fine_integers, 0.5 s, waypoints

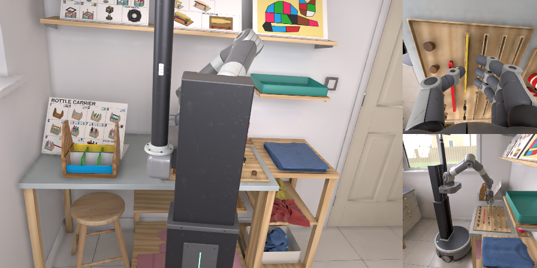R 558 107 121, 6 0 -100, 99 12 6, 20, tips 0 -22 176, 30 20 178, 0 21 178, -30 21 178. Base. Camera -971 51 814, 92 -2 -38, 1 -100 9
55819,10702,12072,20617,23182,633,1992,0,-2235,17558,3034,2041,17814,0,2087,17789,-3034,2070,17818,0,0,0

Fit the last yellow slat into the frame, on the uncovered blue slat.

55558,7152,8675,20425,22996,1077,2001,0,-2235,17553,3034,2019,17812,0,2096,17784,-3034,2079,17813,-1,0,0
